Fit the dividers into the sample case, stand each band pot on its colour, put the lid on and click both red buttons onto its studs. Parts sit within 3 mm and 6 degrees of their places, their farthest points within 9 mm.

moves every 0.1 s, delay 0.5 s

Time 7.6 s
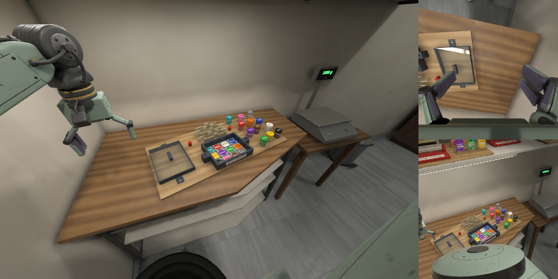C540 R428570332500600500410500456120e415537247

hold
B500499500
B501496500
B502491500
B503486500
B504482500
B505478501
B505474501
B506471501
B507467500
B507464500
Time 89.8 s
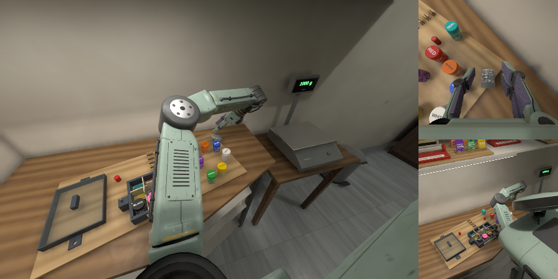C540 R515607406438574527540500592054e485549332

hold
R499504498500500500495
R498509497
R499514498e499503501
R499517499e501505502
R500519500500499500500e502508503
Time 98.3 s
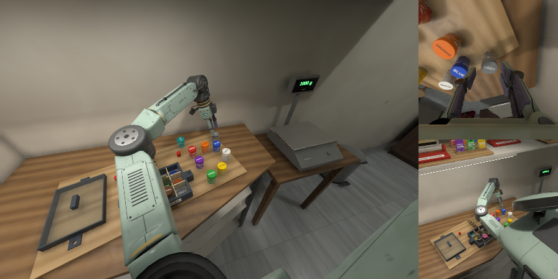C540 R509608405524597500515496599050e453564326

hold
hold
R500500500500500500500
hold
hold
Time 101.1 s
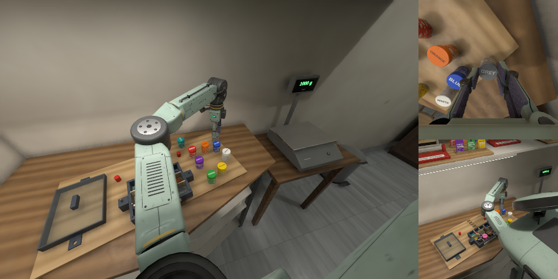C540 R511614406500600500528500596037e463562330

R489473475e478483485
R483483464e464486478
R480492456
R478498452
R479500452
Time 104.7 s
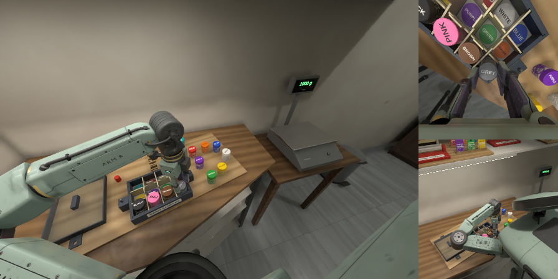C540 R476612326501600500529500596037e408561267

hold
hold
hold
hold
hold
R500494500
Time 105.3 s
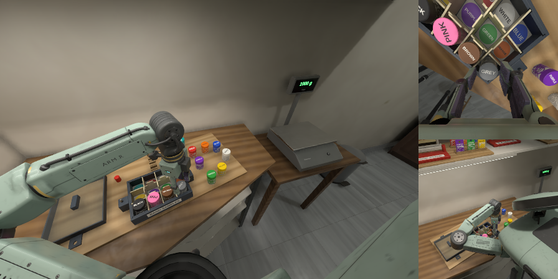C540 R476612326501600500529500596050e408561267

R501488501
R509486506
R520487512
R530491518e516484536
R538495523e521483543
R540498524e524487545
R542499525e527490545
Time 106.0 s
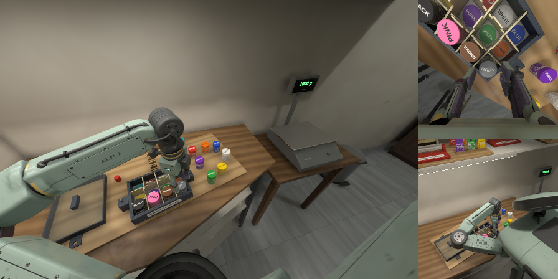C540 R478608327501600500528499596050e409559269

R541501525e529491542
R540501524
R537503522501500500500
R531505519
R521507513e517500518
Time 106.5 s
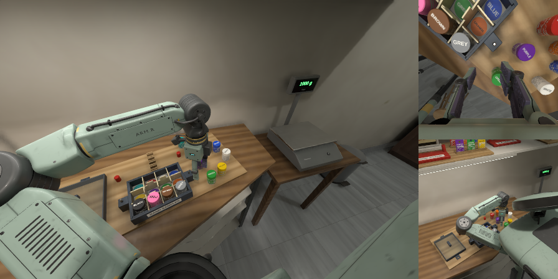C540 R497605339500600500529500596050e421551292

R512508507e509500509
R504505503
R501502501
hold
hold
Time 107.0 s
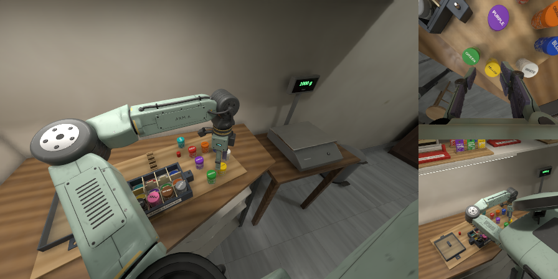C540 R515607349500600500529500596050e435550309

hold
R499506500
R499513501
R499513501499500500500
R500509500
hold
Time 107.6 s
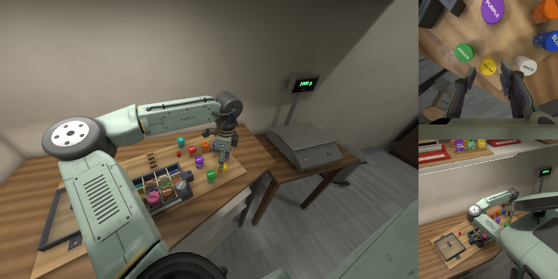C540 R517609350500600500529500596050e436550309

hold
R500500500500500500485
hold
hold
hold
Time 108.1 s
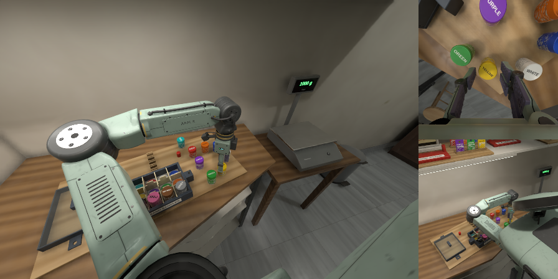C540 R516614350500600499529501596050e435553310

hold
R500500500500500500497
R500500500500500500497
hold
hold
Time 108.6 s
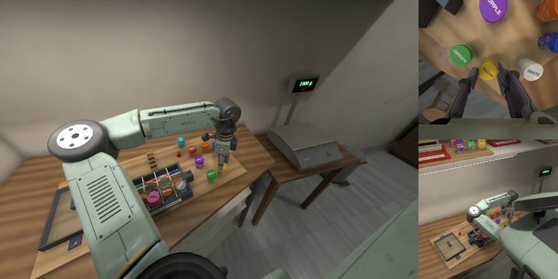C540 R516614350500600499529501596037e435553310

R500490500
R500479500e501489496
R500468500e503484495
R498463499e502483493
R488465495
R475473491
R464484486e474499471
R457493483500500500500e470504465
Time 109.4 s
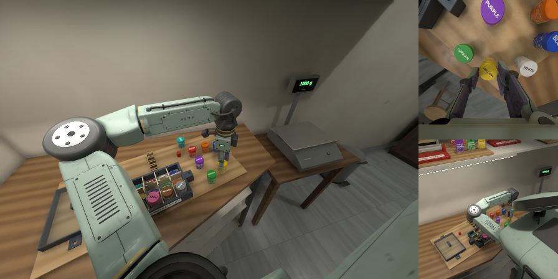C540 R516605350500600500528500596037e436549309

R453498482e469509462
R453500481e472511461
R452500481e474512459
R453500481e477513459
R452501481e479514458
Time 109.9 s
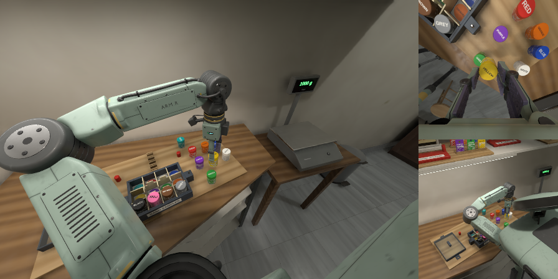C540 R501593345501600500528500596037e426546296

R453501481e485504454
R453500481e489497449
R453500481e493499452
R453500482e497496452
R453501482e499498455
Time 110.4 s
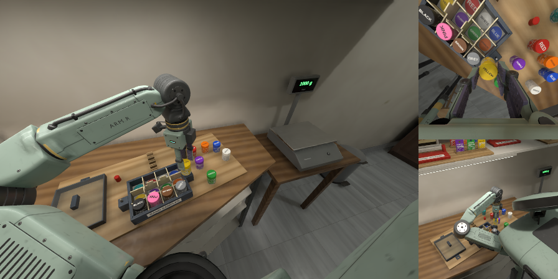C540 R476593334501600500528499596037e412553273

R457502483e499506464
R464505485e501503469
R475508490e504494475
R486508494e504494487
R494505498
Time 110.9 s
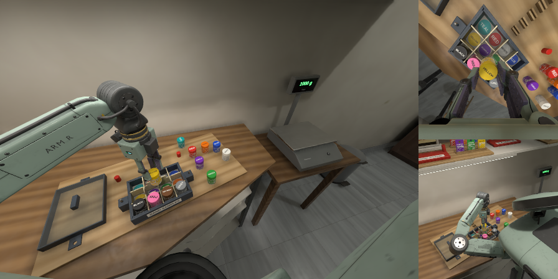C540 R449593324501600500528500596037e408553246

R498502500
hold
hold
hold
R500508500
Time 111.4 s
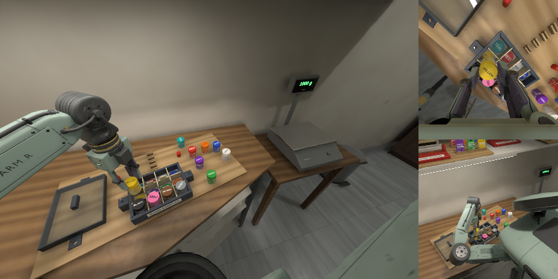C540 R437596319501600500529500596037e409553235

R501516500
R501522500
R500524500e498508498
R500522500
R500518499
R500512500
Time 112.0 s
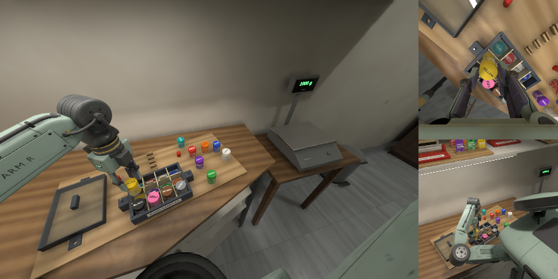C540 R438600319500600500528500596037e408555236

R500508500
R500504500
hold
hold
hold
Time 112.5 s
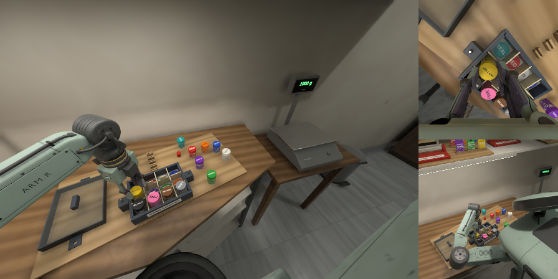C540 R437611319500600500528500596037e407560235

R500500500500500501513
hold
R500499500500500500500
hold
R500500500
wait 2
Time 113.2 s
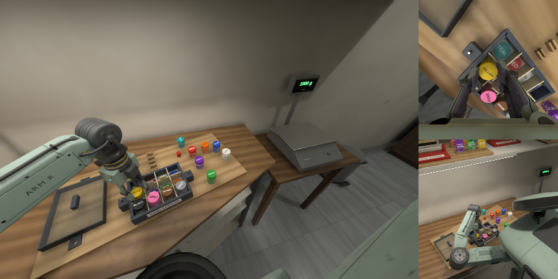C540 R437612319499600500528500596039e407560235

hold
R500495500
R502489501
R511486508
R522487517e501485525
R533491526e502483538
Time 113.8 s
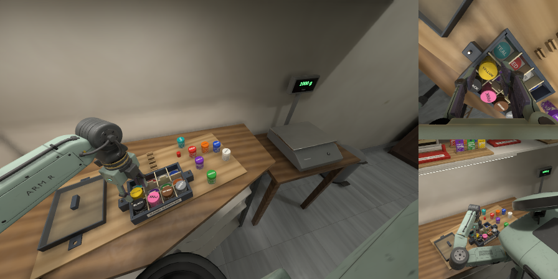C540 R438612319500600500528500596050e407560235

R541496530e503486546
R544499532e506488551
R544500533e509489552
R543500533e512491551
R543500532e516492550
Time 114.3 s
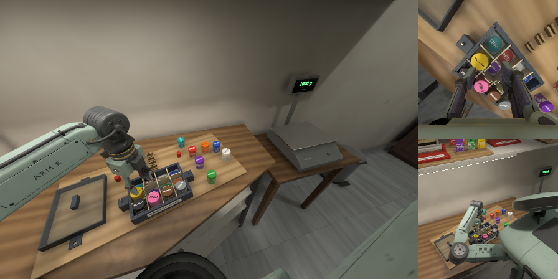C540 R446606326500600500528500596050e408554245

R543500532e518496549
R543500532e518510553
R539503529
R535506526
R524508519
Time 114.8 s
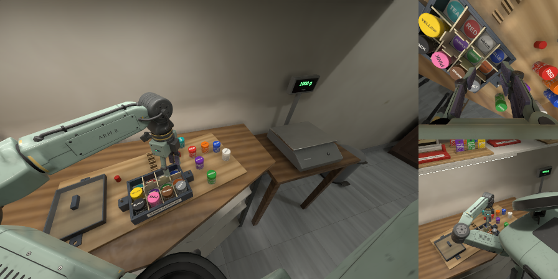C540 R470605344499600499528501596050e414548274

R513508511
R505505505
R501502501
hold
hold
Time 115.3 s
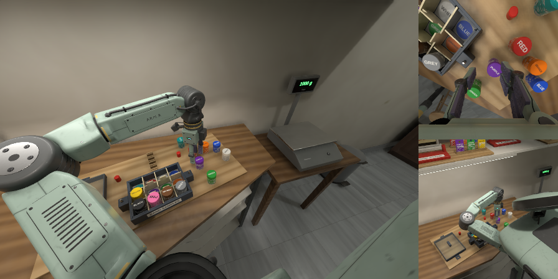C540 R490607358499600499528501596050e424552297

R500500500
hold
hold
R500507500
R499513501
R499512501
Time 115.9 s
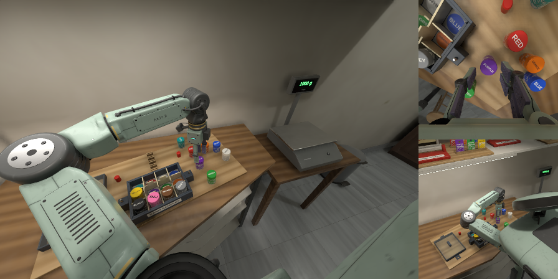C540 R492609359500600500528500596050e425553299

R500508500e499501499
hold
R500501500
hold
R500500500500500500485
hold
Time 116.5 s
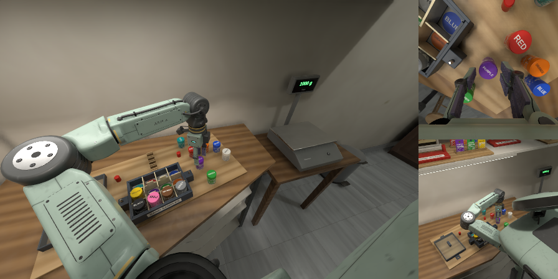C540 R491613360500600500528500596050e425555299

hold
hold
hold
R500500500500500500497
R500500500500500500497
hold
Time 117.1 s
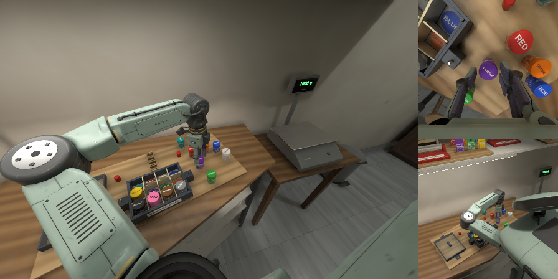C540 R491614360500600500528500596040e425554299

hold
R500491500
R500480500
R500468500e504485497
R498461499e504481495
R489464491e497484486
R478473482e488491476
R467483474e480498465
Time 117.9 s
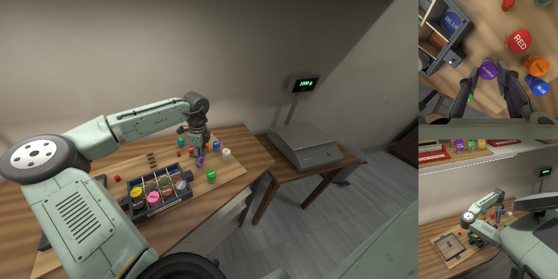C540 R491610360500600500528500596037e425553299

R461492469e476503457
R458498466e476507453
R457500466e478510452
R459501467e482512454
R458501466e484513450
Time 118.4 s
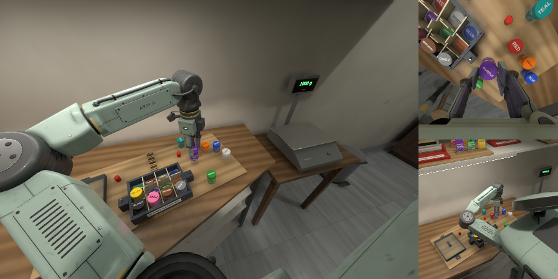C540 R483593353500600500528500596037e421547288

R460503468e488514454
R467505473e494505458
R476508481e500494465
R487508490e501494478
R493506495
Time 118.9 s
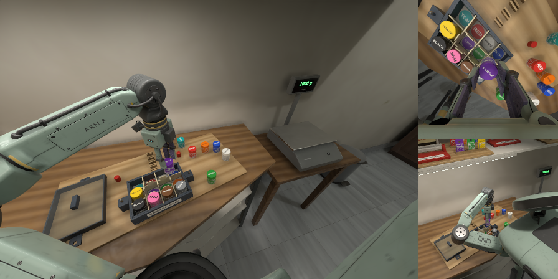C540 R460593334500600501528499596037e409552261

hold
hold
hold
hold
R500508500
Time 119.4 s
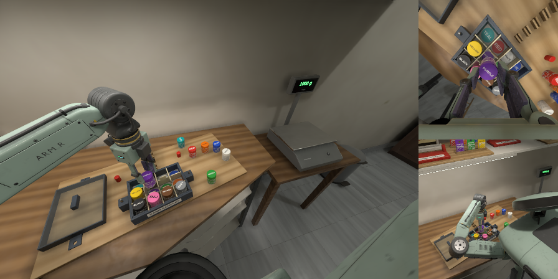C540 R448596325500600500529500596037e408553246

R501517500
R501523500
R500524500e497510498
R500522500e498508498
R500518500e498507498
R500513500
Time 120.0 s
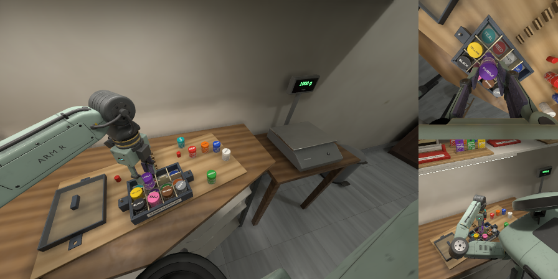C540 R448600325500600500528500596037e407555246

R500508500
R500504500
hold
hold
R500500500500500500513
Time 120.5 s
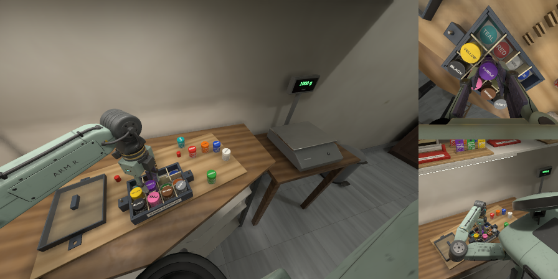C540 R448611325500600500528500596037e406559246

hold
hold
hold
hold
hold
hold
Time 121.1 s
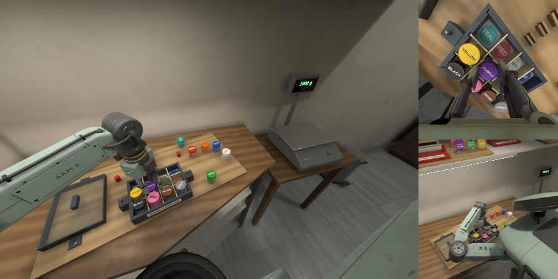C540 R448612325500600500528500596040e406560246

hold
R500495500
R502489501
R511486503
R522487506e503488516
R534491510e505485527
R543495512e506485534
